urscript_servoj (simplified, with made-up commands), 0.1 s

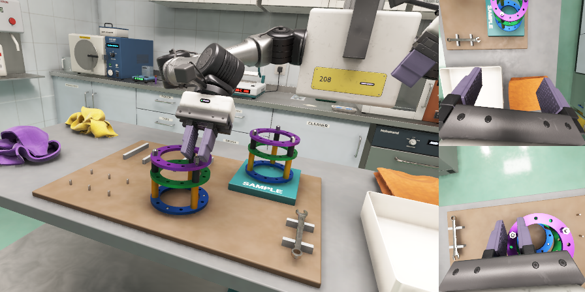R joints 67 48 -67 100 -132 71 48, 641 -265 140, 61 3 -79, 5 -100 0, 20. L joints 76 31 -52 115 -80 97 -18, 435 65 295, -7 -45 -89, -98 19 -1, 94. Torso joints 339. Camera 1055 -87 317, -89 -29 -34, -34 94 8
right: servoj([1.1659, 0.8305, -1.1679, 1.7430, -2.3010, 1.2426, 0.8329])
right: rq_move(200)
left: servoj([1.3217, 0.5375, -0.9047, 2.0004, -1.4033, 1.6974, -0.3133])
left: rq_move(0)
set_torso([0.339])

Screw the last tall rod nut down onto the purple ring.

right: servoj([1.1915, 0.8076, -1.1719, 1.6962, -2.2174, 1.3039, 0.7875])
left: servoj([1.3221, 0.5373, -0.9047, 1.9994, -1.4035, 1.6976, -0.3140])
